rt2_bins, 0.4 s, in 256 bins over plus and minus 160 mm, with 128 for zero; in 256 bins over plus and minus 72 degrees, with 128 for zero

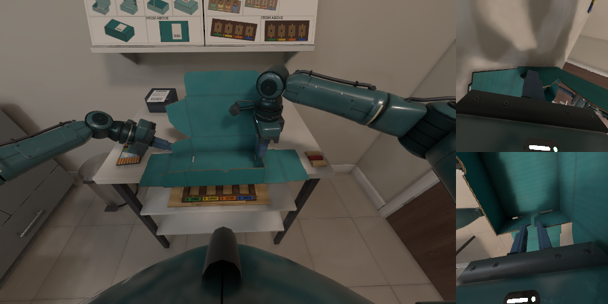R 483 -113 73, 0 -1 -100, 100 4 0, 20. L 544 183 36, 19 -78 -59, 13 -57 81, 0. Base. Head -1 44. Camera 110 -2 431, 72 -2 -70, -2 -100 0

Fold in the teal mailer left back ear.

0 128 128 128 128 128 128 206 91 95 128 129 127 139 255 128 128 128 128 128
